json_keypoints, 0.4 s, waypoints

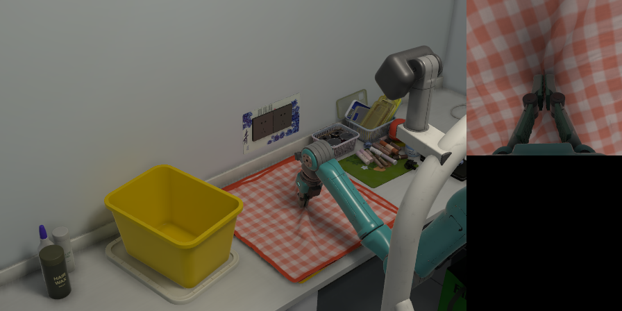R 931 82 30, 34 -4 -94, -12 -99 0, 2. Camera -461 1032 1260, 75 -38 -53, -46 -89 -2
{"arm": {"points": [890.4, 87.7, 142.4, 932.0, 93.2, 29.5, 929.5, 71.6, 29.6]}}

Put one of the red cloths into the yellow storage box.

{"arm": {"points": [882.9, 100.2, 294.0, 943.8, 110.1, 190.4, 941.3, 87.1, 189.4]}}
